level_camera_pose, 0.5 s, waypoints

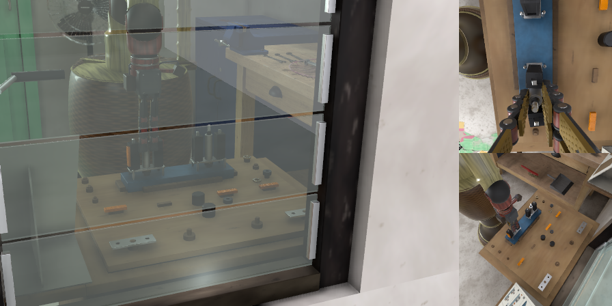R -185 471 1363, -1 100 0, 40 1 -92, 18. Base. Camera 596, 1 34 94, 100 -2 0
R454618591499600500540501408018 B500500500

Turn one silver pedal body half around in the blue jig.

R454618591499600500540501408000
